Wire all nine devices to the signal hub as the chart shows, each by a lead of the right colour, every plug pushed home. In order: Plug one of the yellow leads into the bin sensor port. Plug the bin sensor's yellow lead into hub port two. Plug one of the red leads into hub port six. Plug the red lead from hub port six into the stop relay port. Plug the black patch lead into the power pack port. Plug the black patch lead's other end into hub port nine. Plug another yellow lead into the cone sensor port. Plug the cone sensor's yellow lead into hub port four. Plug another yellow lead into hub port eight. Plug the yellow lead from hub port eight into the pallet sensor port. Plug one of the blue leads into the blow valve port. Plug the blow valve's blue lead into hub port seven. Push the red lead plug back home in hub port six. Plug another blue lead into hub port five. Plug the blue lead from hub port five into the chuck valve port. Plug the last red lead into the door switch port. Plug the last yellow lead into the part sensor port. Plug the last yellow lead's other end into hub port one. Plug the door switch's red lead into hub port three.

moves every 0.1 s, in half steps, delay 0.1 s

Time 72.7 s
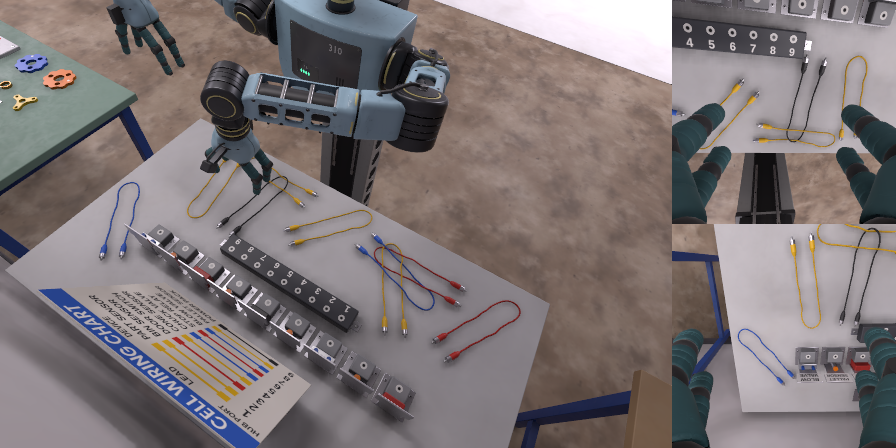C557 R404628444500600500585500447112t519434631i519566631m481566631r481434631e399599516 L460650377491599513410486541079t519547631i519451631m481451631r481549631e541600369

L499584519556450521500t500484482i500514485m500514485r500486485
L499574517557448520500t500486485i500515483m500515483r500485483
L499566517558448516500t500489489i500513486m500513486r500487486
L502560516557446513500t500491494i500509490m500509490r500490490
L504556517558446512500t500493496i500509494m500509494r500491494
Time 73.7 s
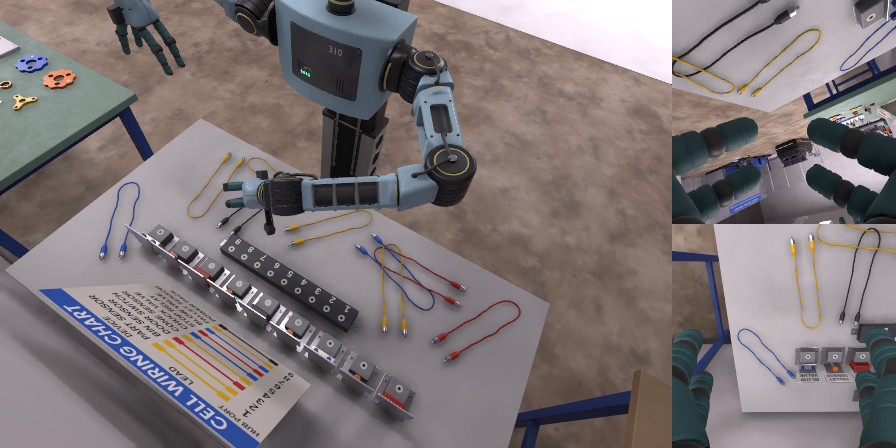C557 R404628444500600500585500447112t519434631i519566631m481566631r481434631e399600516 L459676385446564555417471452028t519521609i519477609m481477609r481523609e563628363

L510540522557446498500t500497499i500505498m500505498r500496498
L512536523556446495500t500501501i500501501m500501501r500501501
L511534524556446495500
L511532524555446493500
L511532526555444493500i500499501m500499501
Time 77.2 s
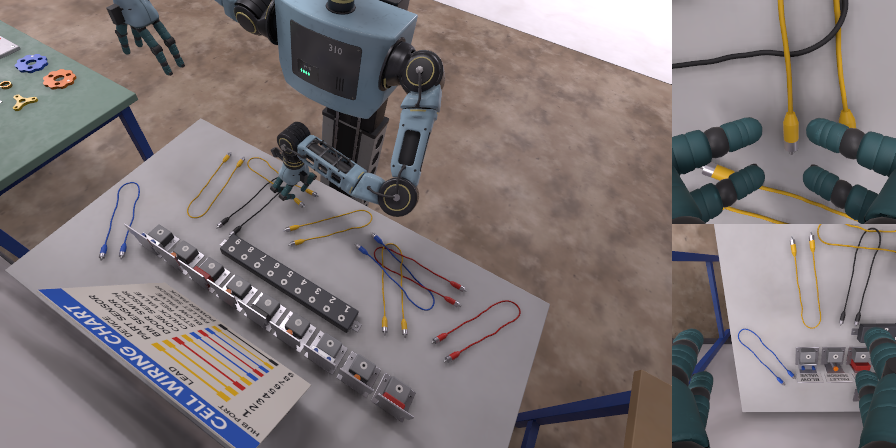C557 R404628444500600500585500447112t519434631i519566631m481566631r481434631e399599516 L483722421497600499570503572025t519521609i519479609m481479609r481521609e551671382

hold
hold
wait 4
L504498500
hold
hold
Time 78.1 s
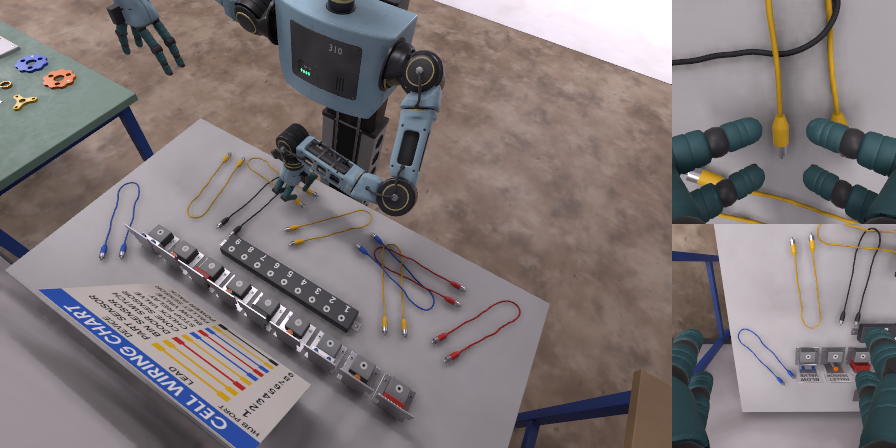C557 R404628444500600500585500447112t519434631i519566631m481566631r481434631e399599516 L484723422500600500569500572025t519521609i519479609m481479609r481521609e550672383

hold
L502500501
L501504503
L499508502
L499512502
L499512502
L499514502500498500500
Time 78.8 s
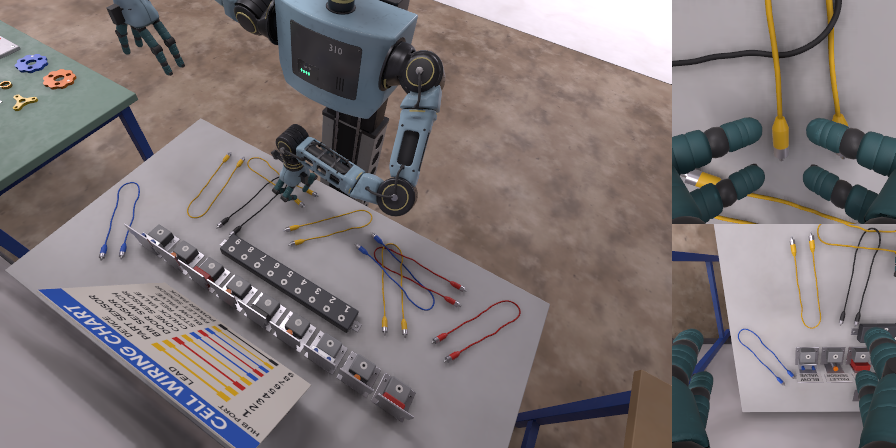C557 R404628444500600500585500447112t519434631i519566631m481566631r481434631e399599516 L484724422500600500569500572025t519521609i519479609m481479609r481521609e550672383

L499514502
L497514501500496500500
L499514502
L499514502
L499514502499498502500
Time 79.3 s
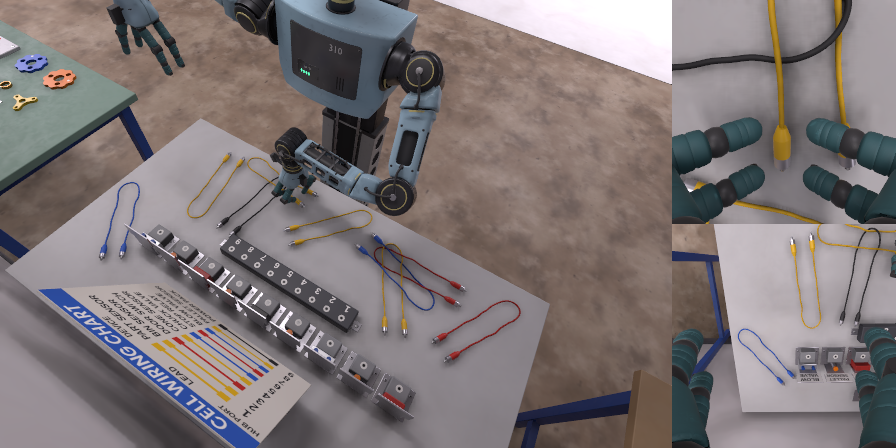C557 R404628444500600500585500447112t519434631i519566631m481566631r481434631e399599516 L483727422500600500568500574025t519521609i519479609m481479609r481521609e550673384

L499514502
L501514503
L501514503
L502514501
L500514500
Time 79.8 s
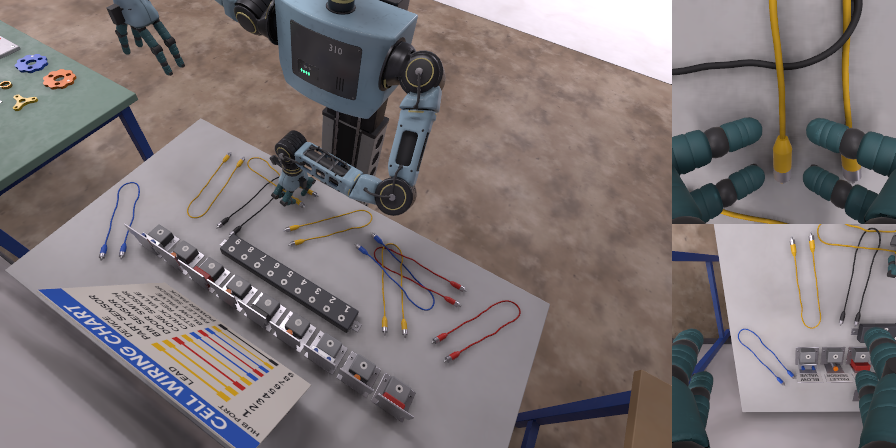C557 R404628444500600500585500447112t519434631i519566631m481566631r481434631e399599516 L483730422500600500567500574025t519521609i519479609m481479609r481521609e550674385

L500514500
L502514501
L502514501
L502514501
L502514501
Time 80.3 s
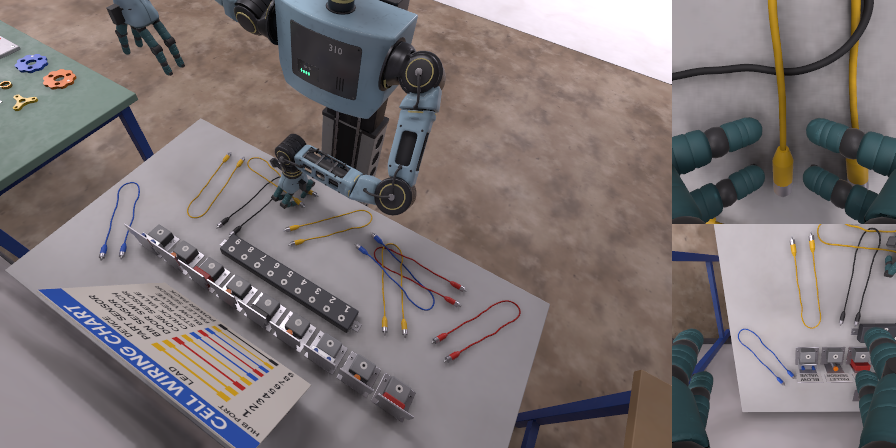C557 R404628444500600500585500447112t519434631i519566631m481566631r481434631e399599516 L483733422500600500567500574025t519521609i519479609m481479609r481521609e550674386

L502514501
L502514501
L502516501
L502498501
Lr500500501
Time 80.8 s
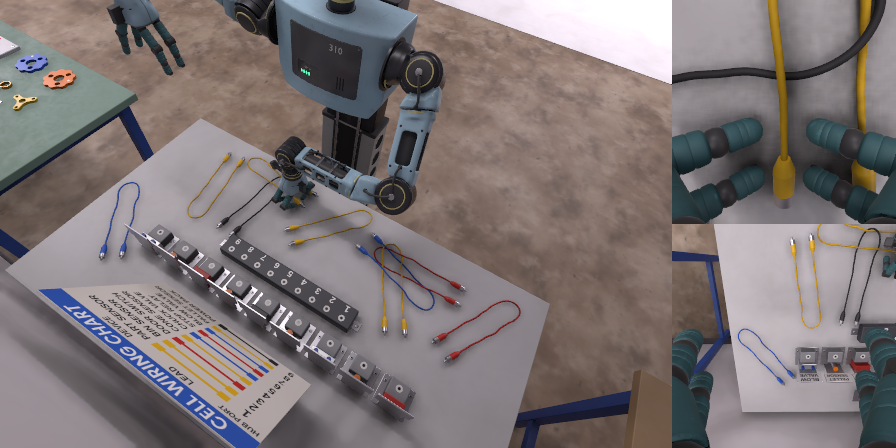C557 R404628444500600500585500447112t519434631i519566631m481566631r481434631e399599516 L483735422500600500567501574025t519521608i519480608m481480608r481521608e550675387

L502498501
Lt500500501
hold
hold
L504500502500498500500
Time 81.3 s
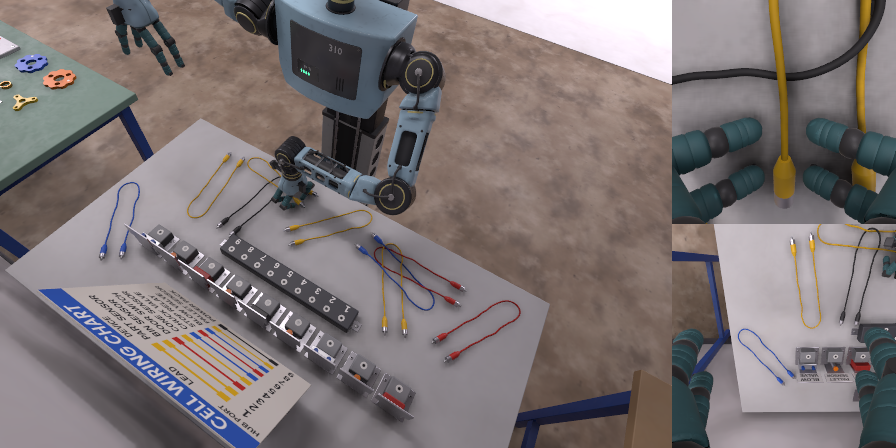C557 R404628444500600500585500447112t519434631i519566631m481566631r481434631e399599515 L482735422500600500567500574025t519521609i519479609m481479609r481521609e550675387

L503498503t500495500i500505500m500505500r500495500
L503500503
L501502503t500495500i500505500m500505500r500495500
Lt500495500i500505500m500505500r500495500
L502502501t500495500i500505500m500505500r500495500
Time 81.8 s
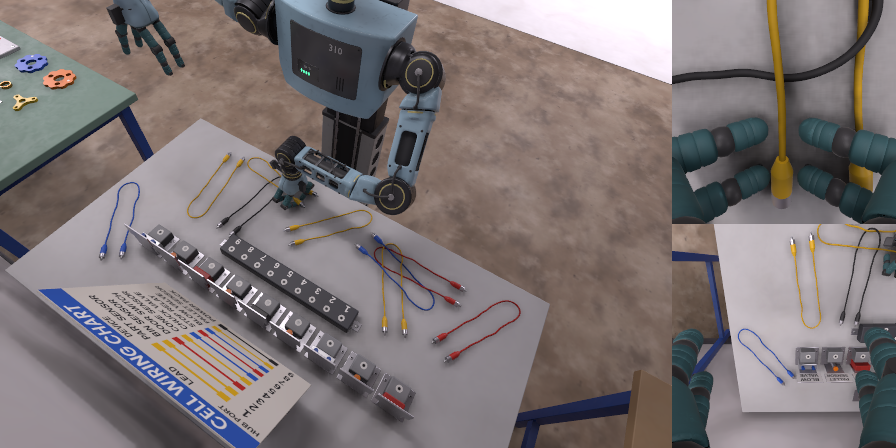C557 R404628444500600500585500447112t519434631i519566631m481566631r481434631e399599516 L483735423500600500566500575016t519516609i519483609m481483609r481517609e550675387

L502504501t500495500i500505500m500505500r500495500
Lt500495500i500505500m500499500r500501500
Lt500495500i500505500m500499500r500501500
L503506499t500495500i500505500
Lt500495500i500505500
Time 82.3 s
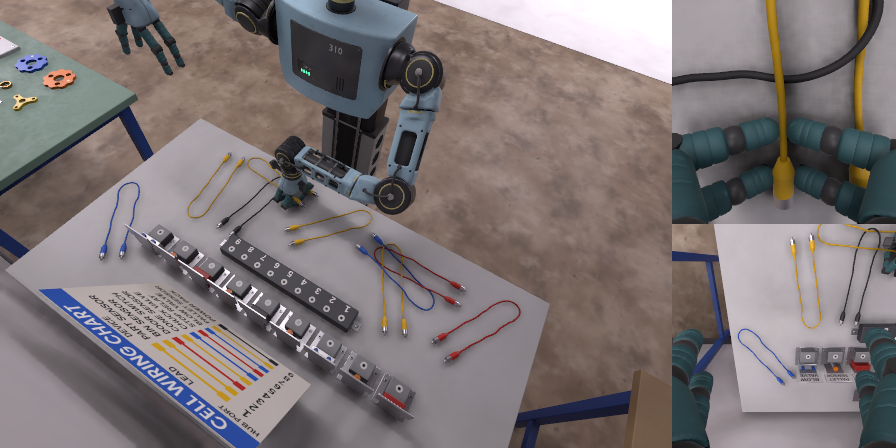C557 R404628444500600500585500447112t519434631i519566631m481566631r481434631e399599515 L482735423500600500566500575002t519508609i519490609m481486609r481514609e550675387

Lt500498498i500504498m500504498r500496498
L503508499501500498500t500494494i500510492m500511493r500489493
Lt500490491i500516487m500516488r500484488
Lt500489491i500516486m500516487r500484487
Li500516487m500515488
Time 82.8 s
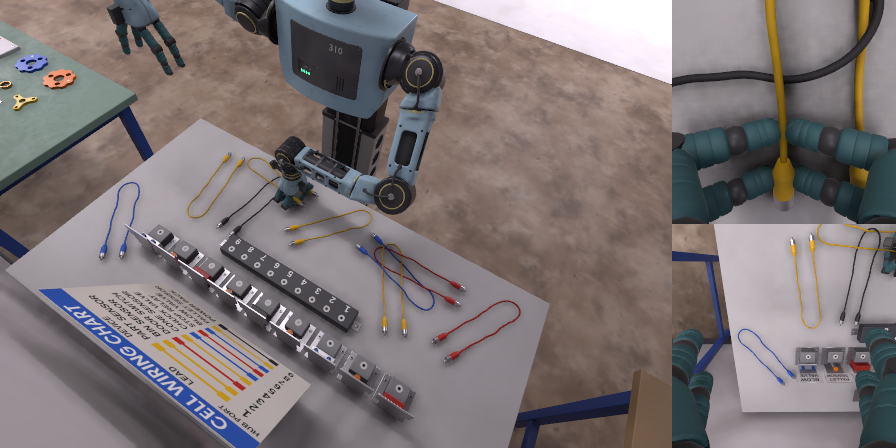C557 R404628444500600500585500447112t519434631i519566631m481566631r481434631e399599515 L482735423500600500567500575000t519507608i519491608m481487608r481512608e550675387

Lr500485488
Li500515488
L503502499m500515489
L503496499
L503488499
L502478501
L498462504
L493446510
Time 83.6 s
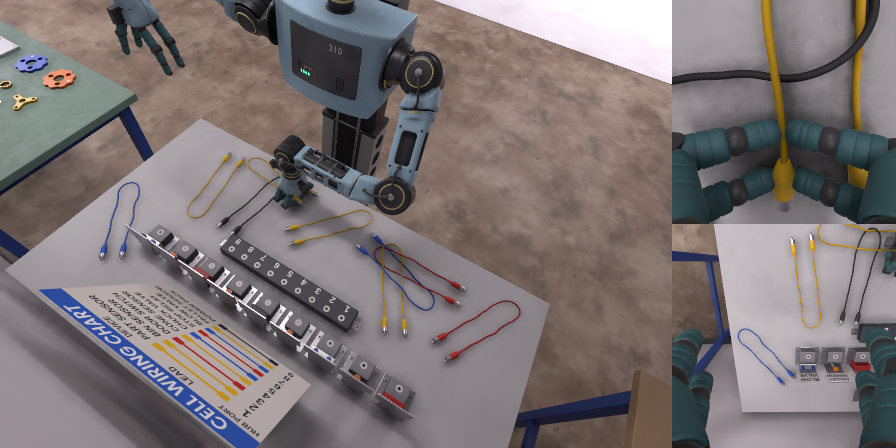C557 R404628444500600500585500447112t519434631i519566631m481566631r481434631e399599515 L483733422501600500566499575000t519507608i519491607m481488608r481512608e550675387

L480428522502500505500
L464412535505500513500
L446404545508502527500
L440402550513504540500e479492498
L436406553517504553500
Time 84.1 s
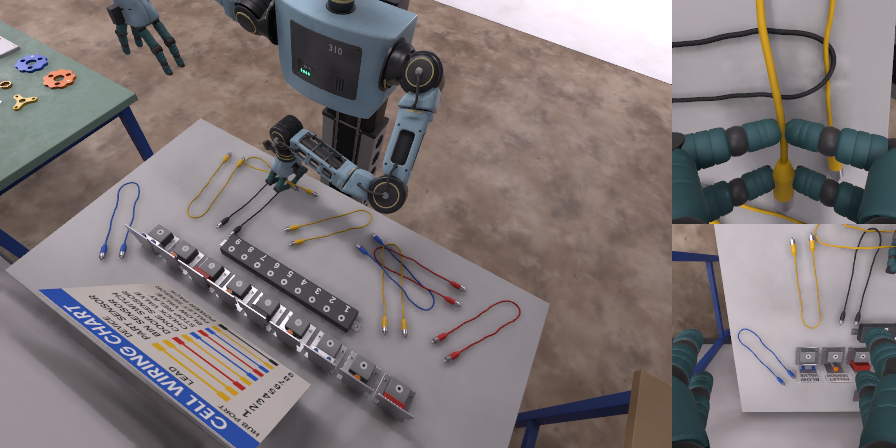C557 R404628444500600500585500447112t519434631i519566631m481566631r481434631e399599516 L476718428491600503567503574000t519507608i519491608m481488608r481512608e546674387

L437412552521504559500
L440416549524504562500
L444418546527504564500
L450416542528504566500
L455412540529504564500
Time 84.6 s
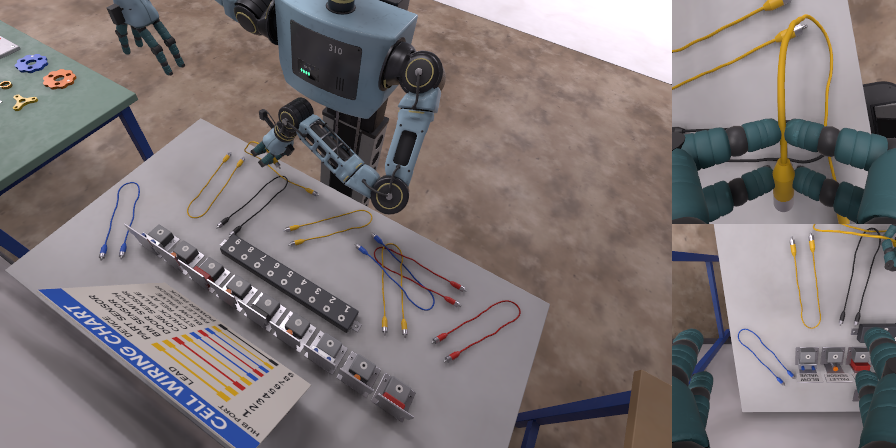C557 R404628444500600500585500447112t519434631i519566631m481566631r481434631e399599515 L462700438454587518564518574000t519507608i519491608m481488608r481512608e547674387

L461410536529504564500
L465406531532506563500e549512508
L470404529534506562500e547510507
L474402526536508559500e543508507
L478398526539508558500e535508508
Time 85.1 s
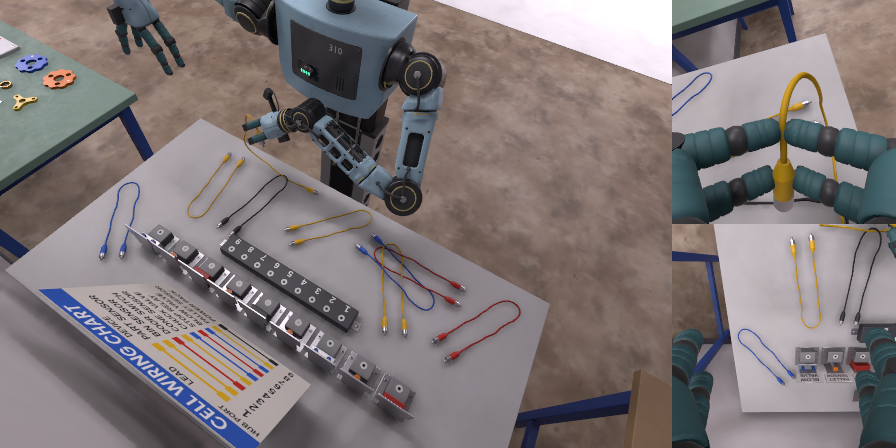C557 R404628444500600500585500447112t519434631i519566631m481566631r481434631e399599515 L453681446425555536557528577000t519507608i519491608m481488608r481512608e555677388

L481398525541510556500
L484396522542510555500
L487394521545512552500
L489392517546514550500t500490493
L491392516548514546500
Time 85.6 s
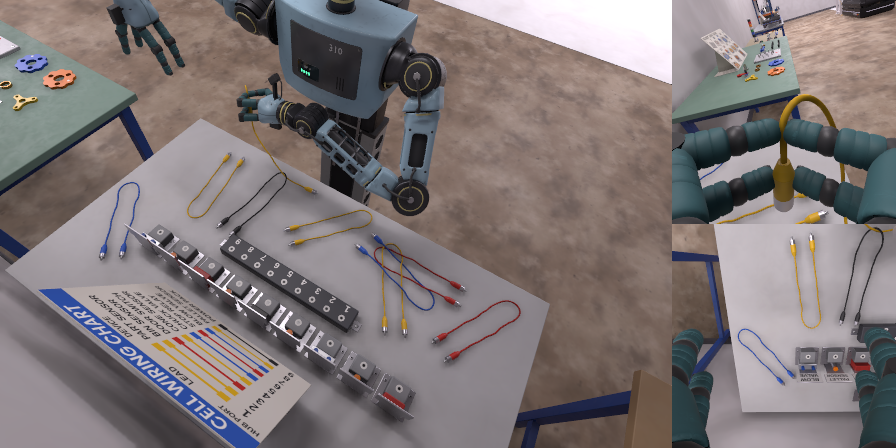C557 R404628444500600500585500447112t519434631i519566631m481566631r481434631e399599515 L449659451416513552554525581000t519507607i519491608m481488608r481512608e560678389

L492390514549516544500
L492390514550516541500
L495388513550516536500
L495388513550518532500
L495392511545516528500i500516487
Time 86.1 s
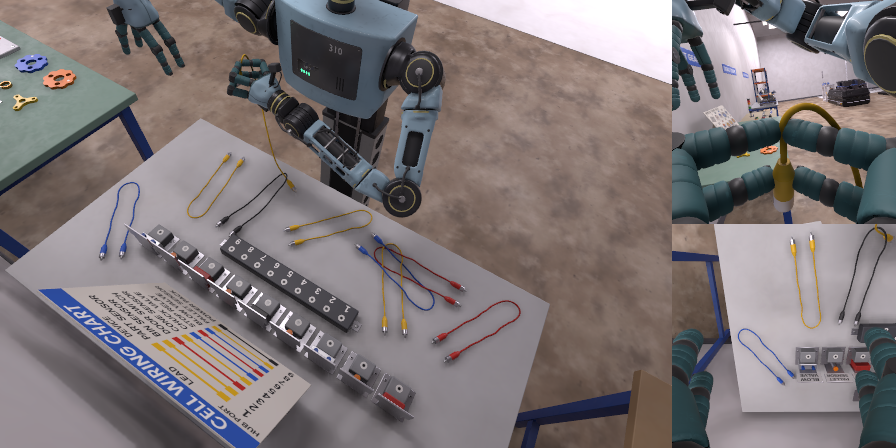C557 R404628444500600500585500447112t519434631i519566631m481566631r481434631e399599515 L447636454424472559557513581000t519506608i519491608m481488608r481512608e553672383

L497402512540516523500e437464484
L497414512533514518500
L500424511526512515500
L499434508519508510500
L500444506514506508500
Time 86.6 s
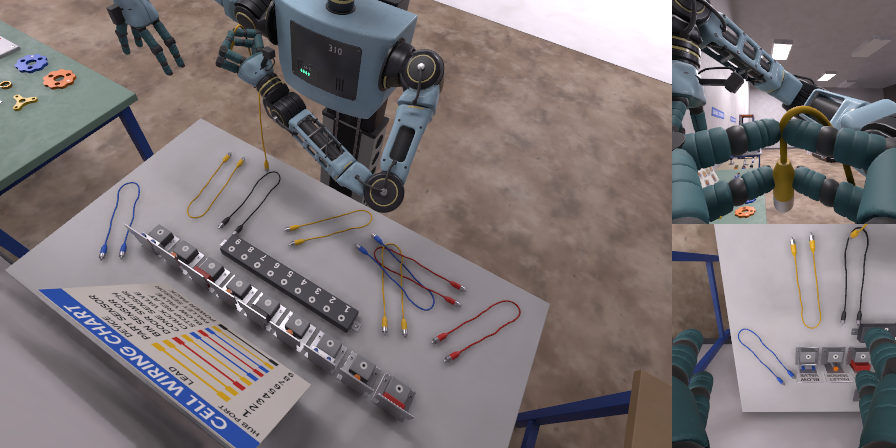C557 R404628444500600500585500447112t519434631i519566631m481566631r481434631e399599515 L446618457436448556565502576000t519506608i519491608m481488608r481512608e541665380

L500456506
L500468504506502502500
L503478503
L504488502
L504494502502500501500
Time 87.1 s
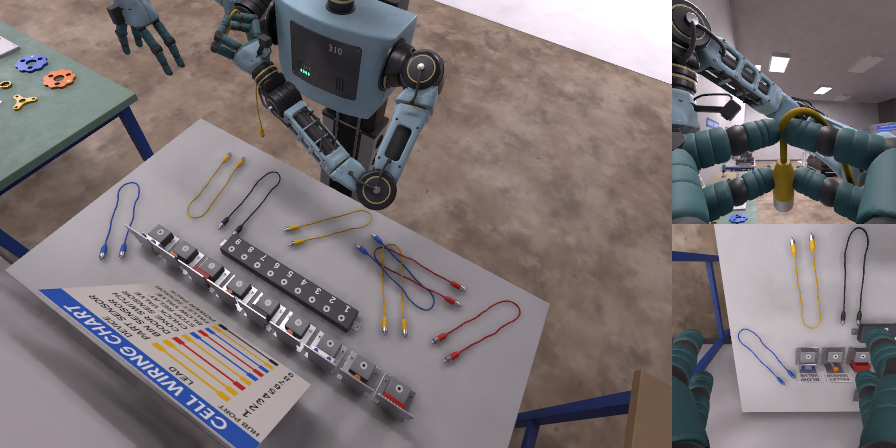C557 R404628444500600500585500447112t519434631i519566631m481566631r481434631e399599515 L446610457438443555566500575000t519506608i519491608m481488608r481512608e536666382

hold
hold
hold
hold
hold
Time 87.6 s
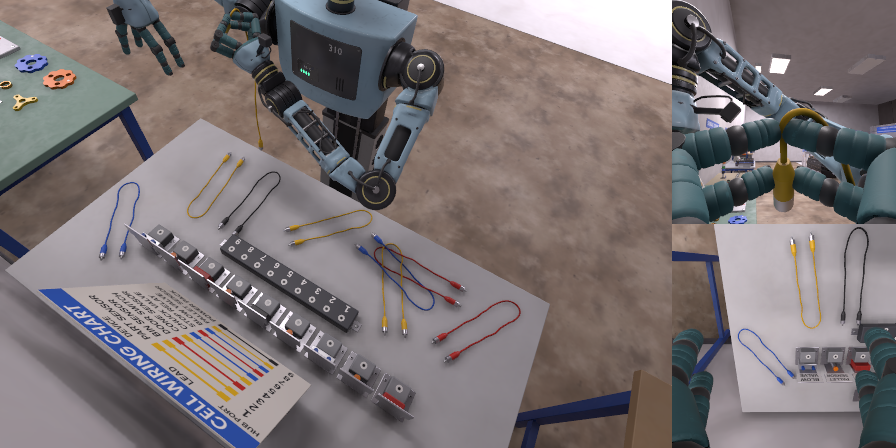C557 R404628444500600500585500447112t519434631i519566631m481566631r481434631e399599515 L446610457438443554566500575000t519506608i519491608m481488608r481512608e536666382

hold
hold
hold
L507498499
L513498495
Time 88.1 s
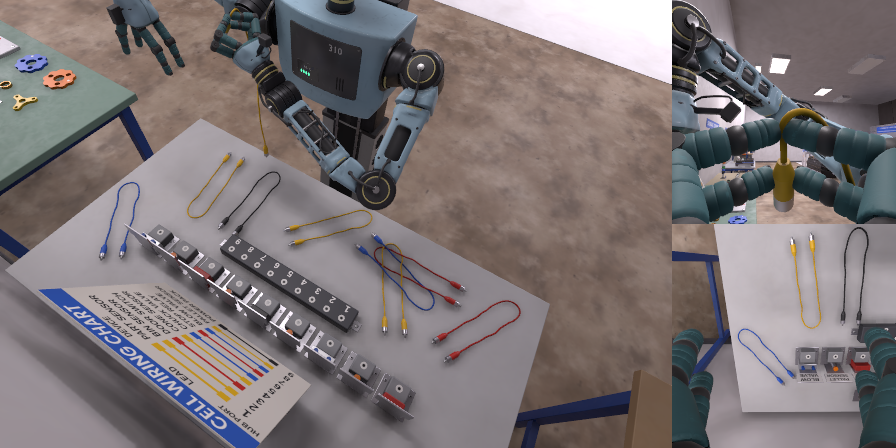C557 R404628444500600500585500447112t519434631i519566631m481566631r481434631e399599515 L446610457438443554566500575000t519506608i519491608m481488608r481512608e536666382

L523498488
L529500482499500502500
L540500473498498504500
L547500466497498507500
L557498457495496511500
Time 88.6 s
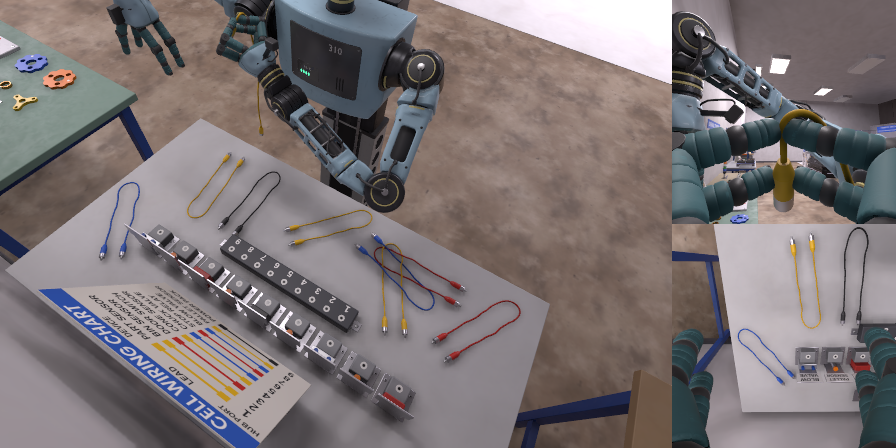C557 R404628444500600500585500447112t519434631i519566631m481566631r481434631e399599515 L450610454439443554566500575000t519506608i519491608m481488608r481512608e541665380

L563498448493496517500
L568500442491494520500
L572500437490492524500
L573500435489490526500
L572500433490488528500
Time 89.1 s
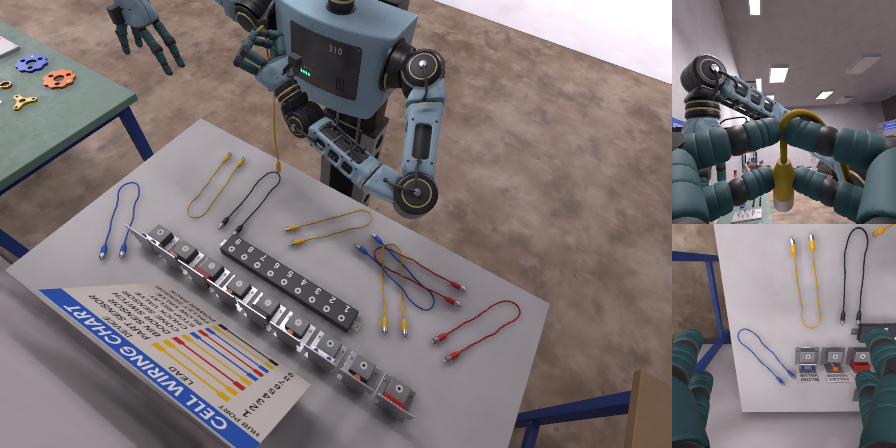C557 R404628444500600500585500447112t519434631i519566631m481566631r481434631e399599516 L463610442443439555562512578000t519506608i519491608m481488608r481512608e555655371

L572500433489486530500
L573500431489484532500
L573502431489484530500
L571502430491482531500
L571502430492480529500
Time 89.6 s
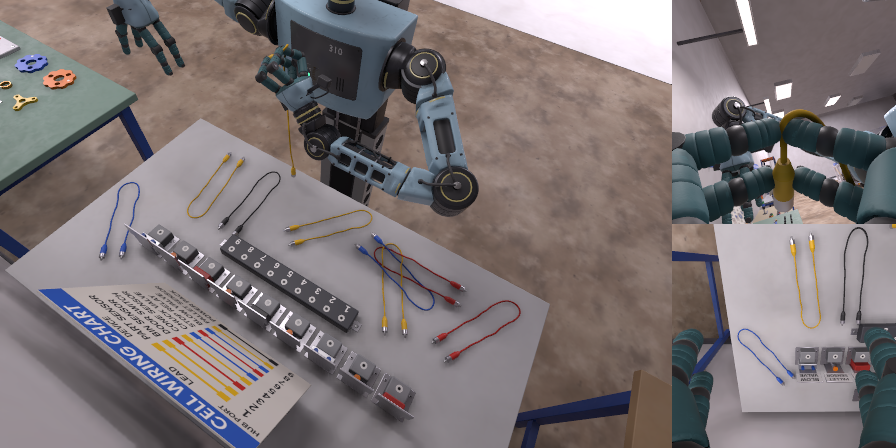C557 R404628444500600500585500447112t519434631i519566631m481566631r481434631e399599516 L477610428450432554549529582000t519506608i519491608m481488608r481512608e573648368

L570502432492478529500
L570502432494476526500
L572502433496474524500
L572502433497474523500
L574504433498472521500
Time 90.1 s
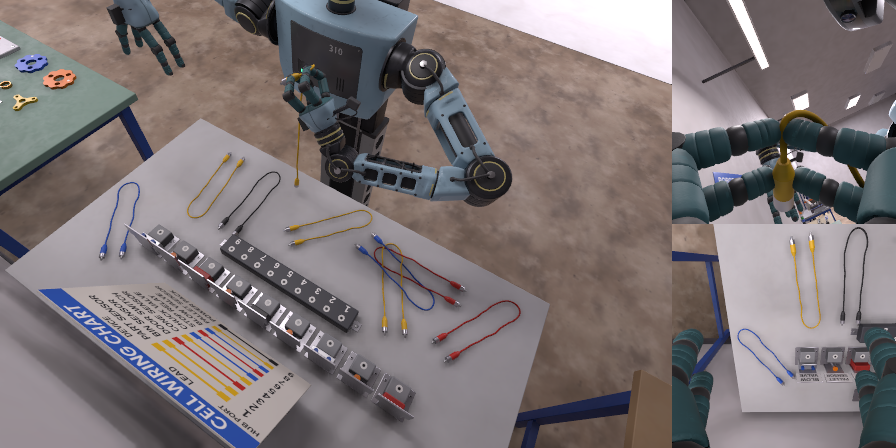C557 R404628444500600500585500447112t519434631i519566631m481566631r481434631e399599516 L490611414453427549529540587000t519506608i519491608m481488608r481512608e589643373

L572506433499472517500
L572506433501472513500
L570510432502472510500
L568514431503470508500
L561522428507470505500
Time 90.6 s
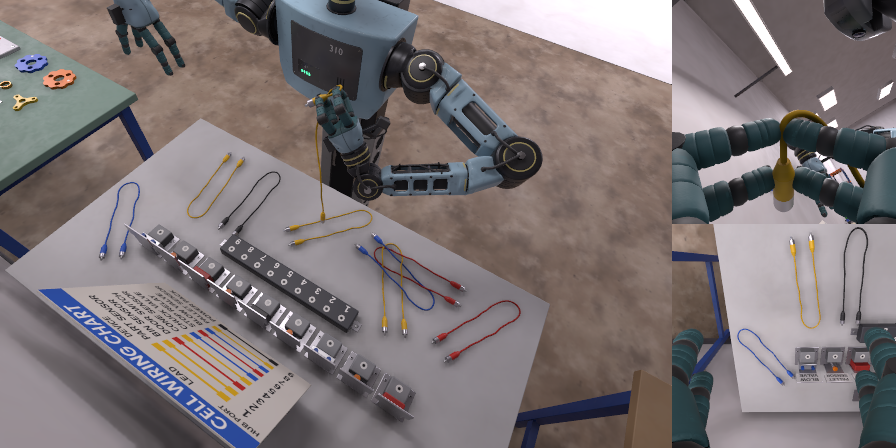C557 R405628444500600500585500447112t519434631i519566631m481566631r481434631e399599516 L504612400451423541509542590000t519506608i519491608m481488608r481512608e604637381

L554528427507470503500
L539540428509470499500
L521552429510470498500
L498564434511468494500
L481574438515466491500
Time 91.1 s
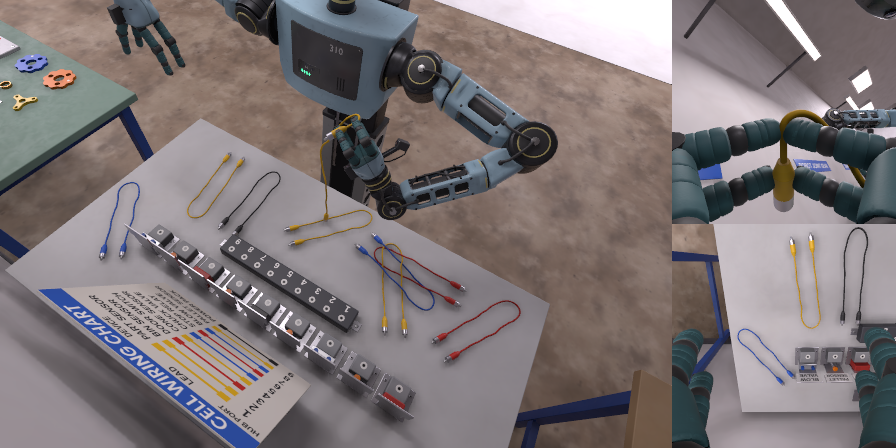C557 R405628444500600500585500447112t519434631i519566631m481566631r481434631e399599515 L512619385444421526490538592000t519506608i519491608m481488608r481512608e611632387

L469586439518462488500
L466596438522458483500e475534483
L465606433526454479500
L468612432531452474500
L472616432534450471500
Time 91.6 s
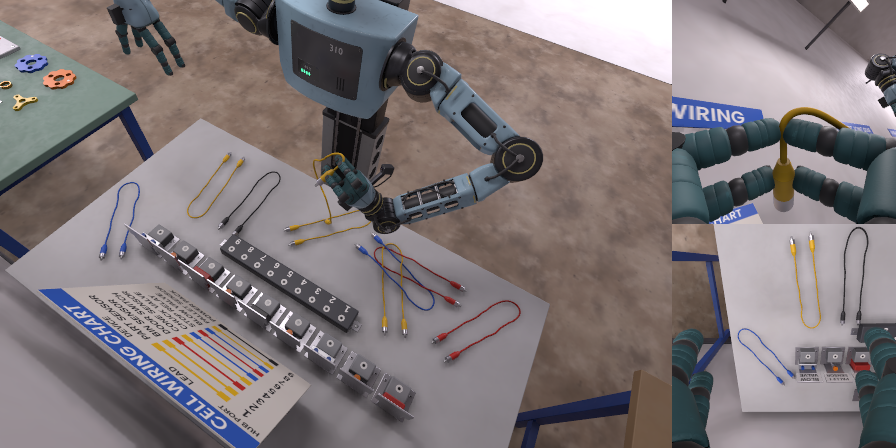C557 R405628444500600500585500447112t519434631i519566631m481566631r481434631e399599516 L506637371434425498467527591000t519506608i519491608m481488608r481512608e607638384

L474614433537448470500
L475610435541448470500
L473604434543450470500
L470600437545450471500
L466594438545452471500
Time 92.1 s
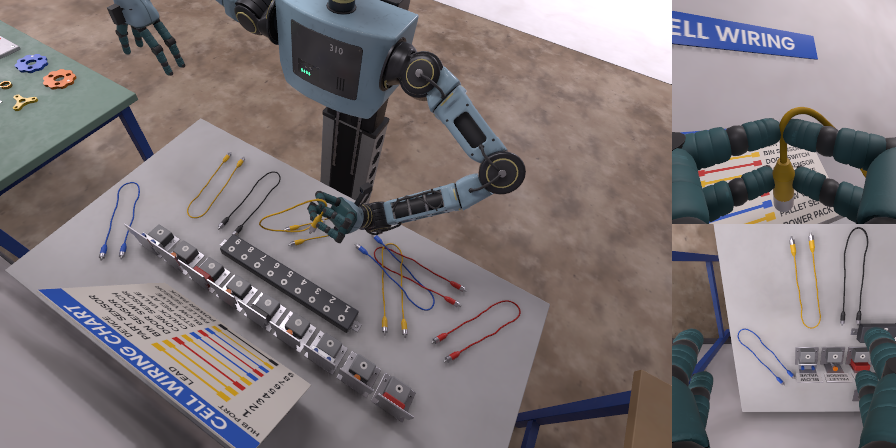C557 R405628444500600500585500447112t519434631i519566631m481566631r481434631e399599516 L500660356429444457441513580000t519506608i519491608m481488608r481512608e603646383

L461590438547452472500e455546489
L457586438546452474500e445548486
L448582437548454475500
L442580437547454476500
L437582434548456479500
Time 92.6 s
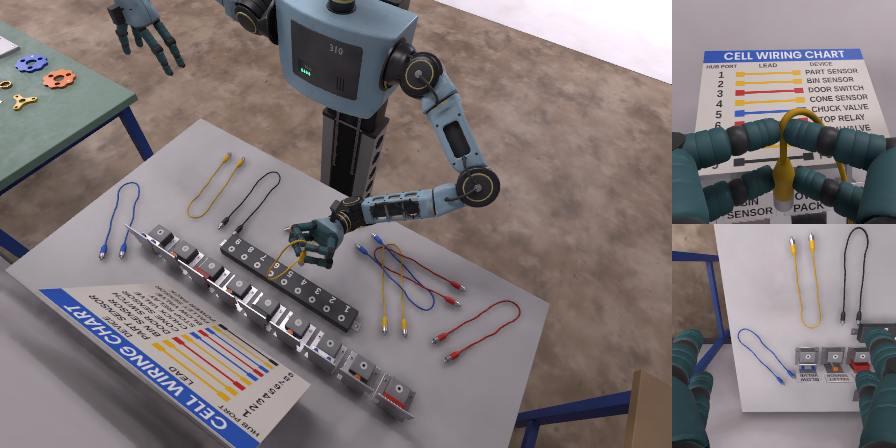C557 R405628444500600500585500447112t519434631i519566631m481566631r481434631e399599516 L491678342442474423420504559000t519506608i519491608m481488608r481512608e593656381

L439588433547456481500
L455600431543462486500
L481608431535470489500e425536503
L514596432525480493500e458518502
L537576433e487502499
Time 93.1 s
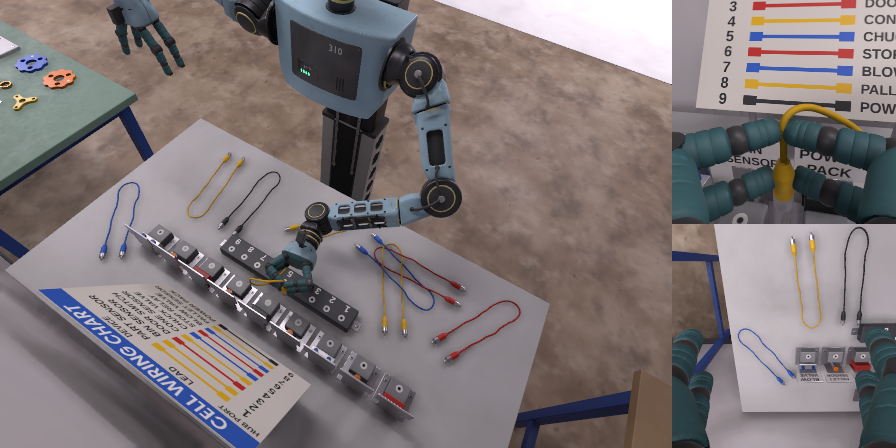C557 R404628444500600500585500447112t519434631i519566631m481566631r481434631e399599516 L482698327463503407407500537000t519506608i519491608m481488608r481512608e575668381

L546550443509494499500
L543530455
L535516469
L524510480
hold
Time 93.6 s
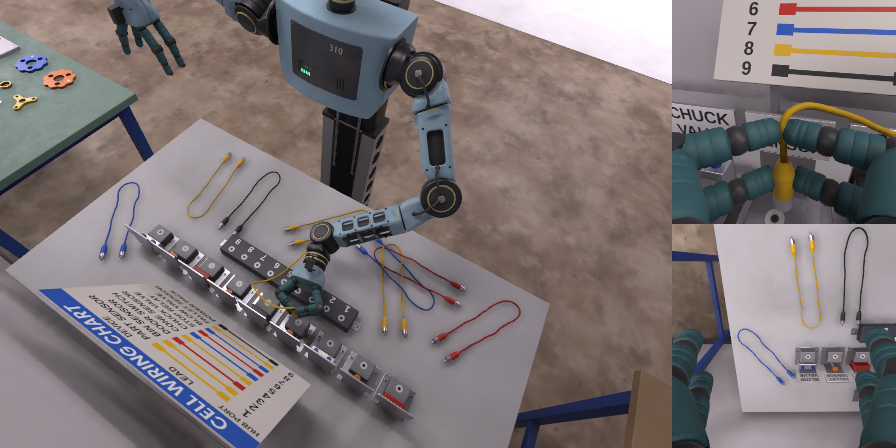C557 R405628444500600500585500447112t519434631i519566631m481566631r481434631e399599516 L490707317467508406406499533000t519506608i519491608m481488608r481512608e575668381

L507502494
hold
hold
hold
hold
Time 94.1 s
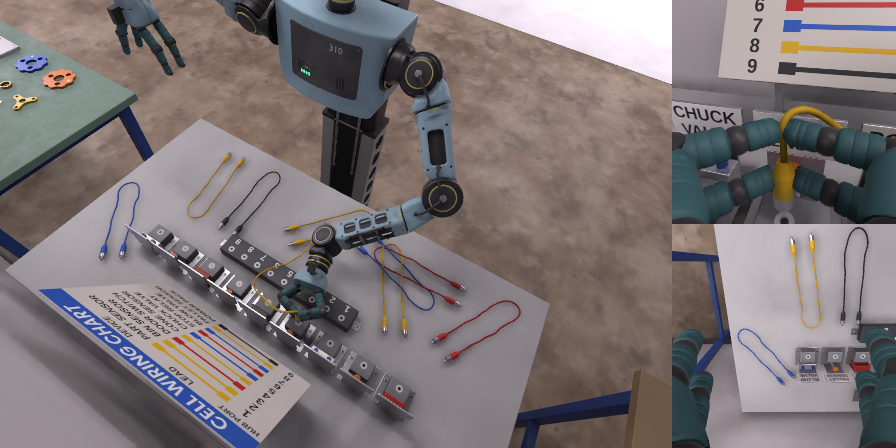C557 R404628444500600500585500447112t519434631i519566631m481566631r481434631e399599516 L491708316467508406406499533000t519506608i519491608m481488608r481512608e576667381

hold
hold
hold
L501500503
L502504501499500497500
L502508501
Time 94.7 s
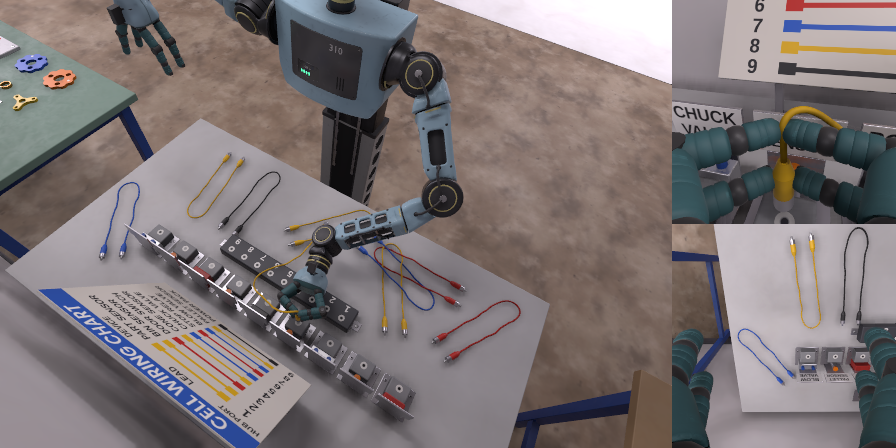C557 R404628444500600500585500447112t519434631i519566631m481566631r481434631e399599516 L491708316467508406406499533000t519506608i519491608m481488608r481512608e576667381

L500510500
L500510500499502497500
L500510500
L500512500
L499512502
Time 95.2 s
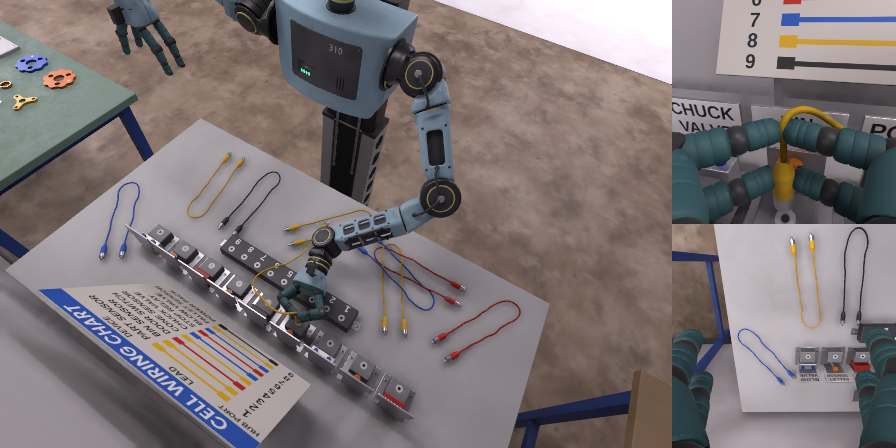C557 R404628444500600500585500447112t519434631i519566631m481566631r481434631e399599516 L490710316466508406406501534000t519506608i519491608m481488608r481512608e575668381

L502512501
L502512501
L501512503503500499500
L503512503508500497500
L505512504510500496500
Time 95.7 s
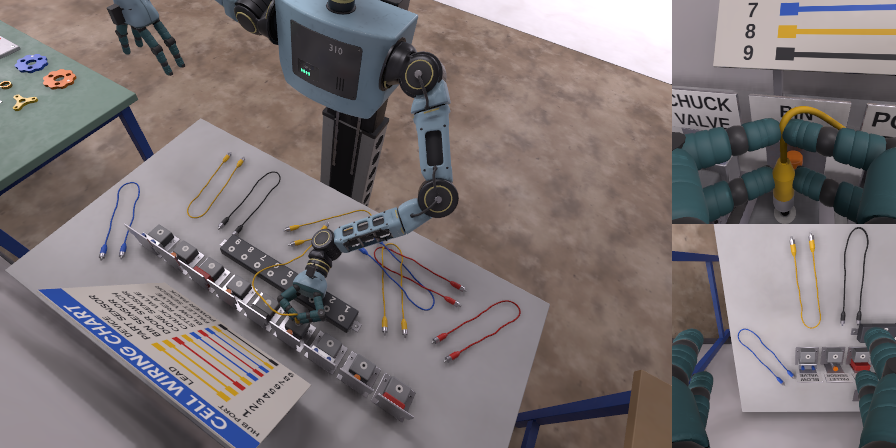C557 R404628444500600500585500447112t519434631i519566631m481566631r481434631e399599516 L490712316466508406406502534000t519506608i519491608m481488608r481512608e574669382

L505514504
L505516504505500498500
L505520504
L505522504503500499500
L503520503503500499500
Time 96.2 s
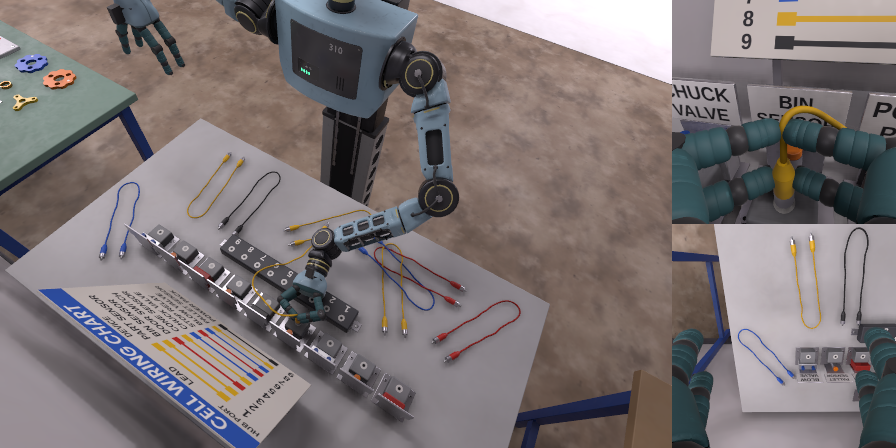C557 R404628444500600500585500447112t519434631i519566631m481566631r481434631e399599516 L490714316466513407406502534000t519506608i519491608m481488608r481512608e574669382

L504516502
L504506502m500515488
L504502502
hold
hold
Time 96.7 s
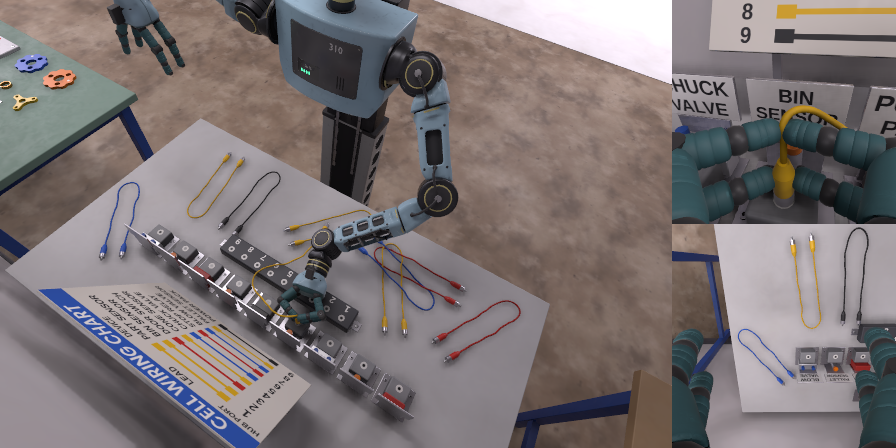C557 R404628444500600500585500447112t519434631i519566631m481566631r481434631e399599515 L490715316466514407406502534000t519506608i519491608m481488608r481512608e574669382

hold
L503502503
hold
hold
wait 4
L504500502t500491493
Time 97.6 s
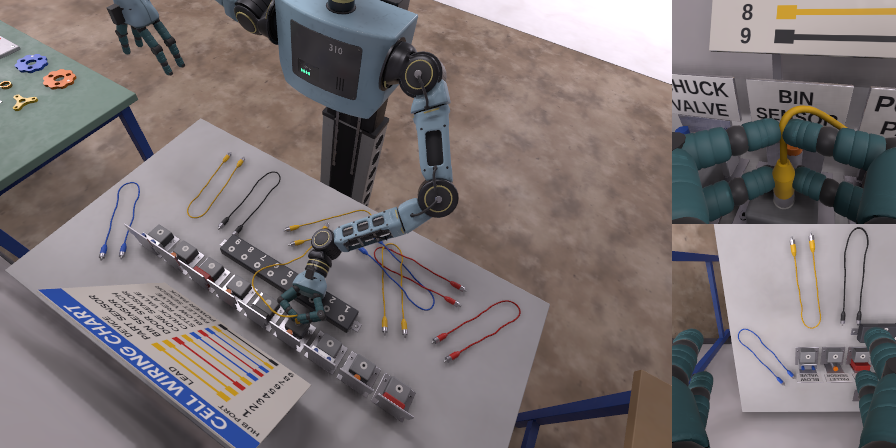C557 R404628444500600500585500447112t519434631i519566631m481566631r481434631e399599516 L490715316466514407406502534000t519506608i519491608m481488608r481512608e574669382

Lt500498497i500509493m500509494r500491494
L502498501t500511503i500494501m500496501r500504501
Lt500519505i500482504m500485504r500515504
Lt500519505i500479504m500483504r500516504
L502498501t500514503r500514504
Lt500510501i500492501m500494501r500507501
Lt500507501i500498501r500502501
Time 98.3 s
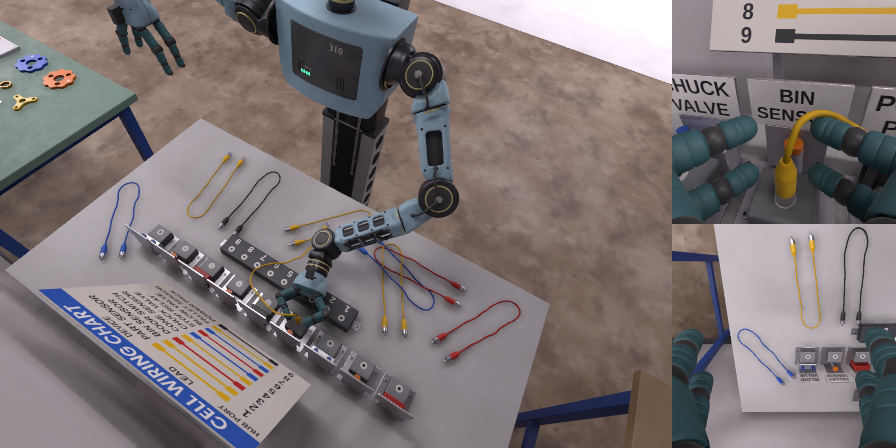C557 R405628444500600500585500447112t519434631i519566631m481566631r481434631e399599516 L491715316466514407406502534035t519525612i519474612m481473612r481526612e574669382

hold
hold
Lt500504500
L501498503
L502498505
L503498508
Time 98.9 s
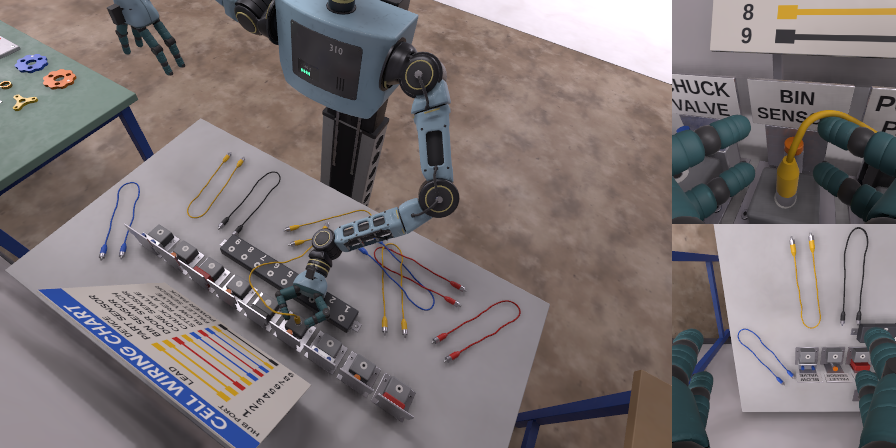C557 R405628444500600500585500447112t519434631i519566631m481566631r481434631e399599516 L491715316466514407406502534040t519528612i519472613m481472612r481529613e574669382

L506496516e503496497
L509490525t500505501e512494497
L511464541500502500500e530484495
L505438556503510499500
L483422567505528498500t500500499
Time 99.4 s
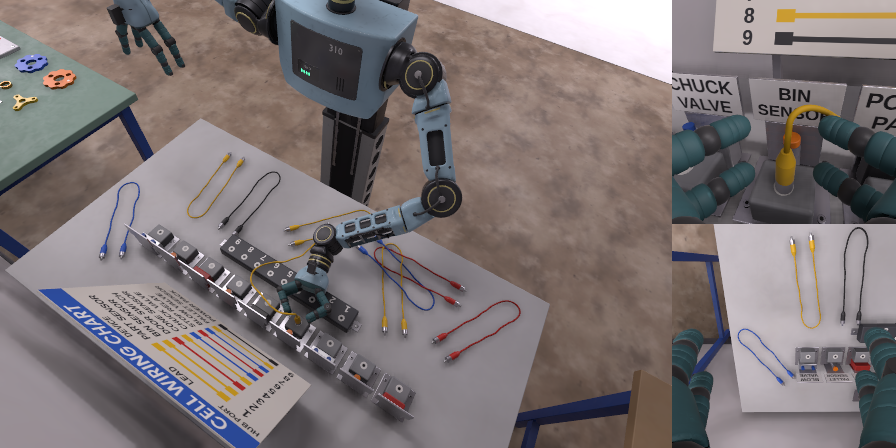C557 R404628444500600500585500447112t519434631i519566631m481566631r481434631e399599516 L491713320466514407406502535041t519529613i519472613m481472612r481529613e576668382

L459418572510546498500t500507505i500490507m500490508r500509507
L448412571514558502500t500510510i500488511m500488511r500511511
L452410569518562508500
L469418563522564514500t500505505
L489434556526564515500t500502502r500502502
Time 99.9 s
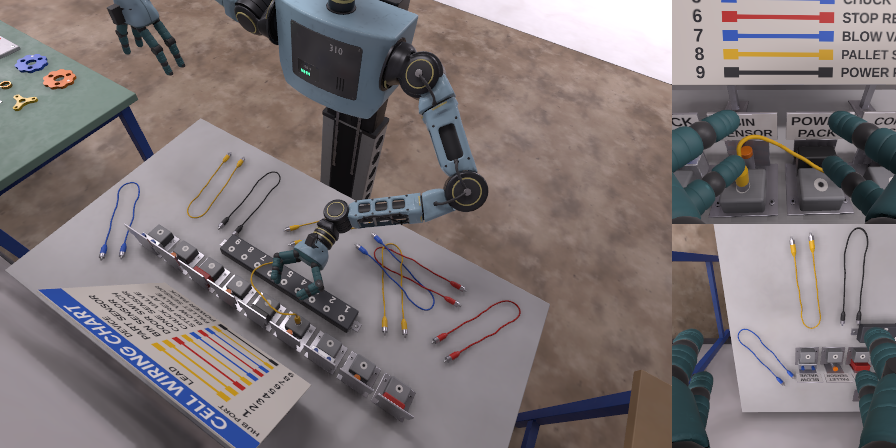C557 R404628444500600500585500447112t519434631i519566631m481566631r481434631e399599516 L484697334442521421419498559060t519538622i519461622m481462621r481538622e588658379

L506458552529564514500
L515476552529562512500
L520492550530560506500
L521502548530558500500
L524512545531556494500
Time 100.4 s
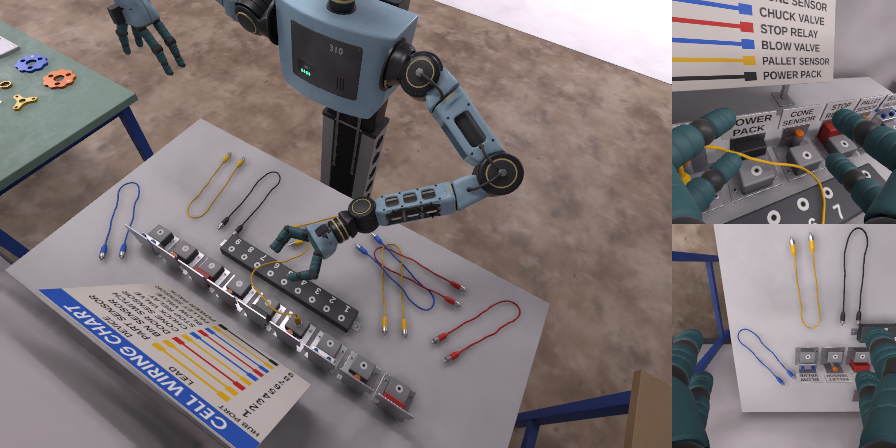C557 R405628444500600500585500447112t519434631i519566631m481566631r481434631e399599516 L483689345414525456451478585064t519540624i519460624m481460623r481540624e601646381

L527516544532554485500e522516529
L530520543533552479500e511510515
L531520544536552472500e499498497
L533522544537548464500e487492484
L533524544537546455500
